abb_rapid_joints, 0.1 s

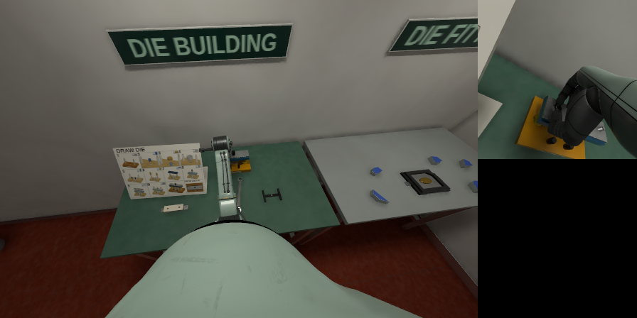R joints -2 21 96 -6 -80 9, 709 25 114, 1 1 -100, 99 -13 0, 4, tips 22 39 128, 24 70 130, 8 53 86, -14 50 77. Torso joints 723. Base. Head -6 52. Camera 105 -8 846, 61 -6 -79, -10 -99 0
MoveAbsJ [-2.4,21.1,95.9,-5.8,-80.2,9.3], vmax, fine, tool0;
g_MoveTo 3.8;
Set_thumb [22.1,39.0,128.5];
Set_index [24.5,70.4,130.3];
Set_middle [8.0,53.4,85.7];
Set_ring [-13.6,49.7,76.8];
Set_torso [722.7];
Set_base [0.0,0.0,0.0];
Set_head [-5.8,52.1];

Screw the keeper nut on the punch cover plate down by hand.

MoveAbsJ [-2.5,21.1,95.9,-5.9,-80.2,9.3], vmax, fine, tool0;
g_MoveTo 5.3;
Set_thumb [24.0,37.5,128.0];
Set_index [23.5,73.9,129.8];
Set_middle [8.0,53.4,85.8];
Set_ring [-13.5,49.7,76.0];
